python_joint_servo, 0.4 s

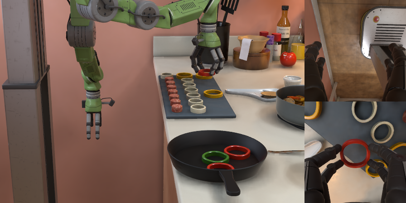R joints -34 28 36 36 42 -122 -61, 539 118 985, 1 1 -100, -74 68 0, 50, tips 18 -33 146, 18 33 146, -18 33 146, -18 -33 146. L joints 87 -52 38 68 17 -63 20, 86 285 678, 0 0 -100, 0 -100 0, 126, tips 18 74 147, 18 -74 147, -18 -74 147, -18 74 147. Torso joints 829. Base. Camera 259 -1703 1455, 4 95 -31, 100 -4 0
right.servo_j([-0.600, 0.488, 0.624, 0.621, 0.740, -2.132, -1.060])
right.gripper.move(0.050)
right.move_thumb(0.018, -0.033, 0.146)
right.move_index(0.018, 0.033, 0.146)
right.move_middle(-0.018, 0.033, 0.146)
right.move_ring(-0.018, -0.033, 0.146)
left.servo_j([1.513, -0.907, 0.658, 1.188, 0.297, -1.100, 0.355])
left.gripper.move(0.126)
left.move_thumb(0.018, 0.074, 0.147)
left.move_index(0.018, -0.074, 0.147)
left.move_middle(-0.018, -0.074, 0.147)
left.move_ring(-0.018, 0.074, 0.147)
torso.move(0.829)
base.move(0.000, 0.000, 0.000)

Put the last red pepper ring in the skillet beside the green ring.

right.servo_j([-0.454, 0.106, 0.951, 0.794, 0.868, -2.343, -0.885])
right.gripper.move(0.036)
right.move_thumb(0.018, -0.029, 0.145)
right.move_index(0.018, 0.026, 0.145)
right.move_middle(-0.018, 0.027, 0.145)
right.move_ring(-0.018, -0.026, 0.145)
left.servo_j([1.511, -0.908, 0.660, 1.189, 0.298, -1.102, 0.357])
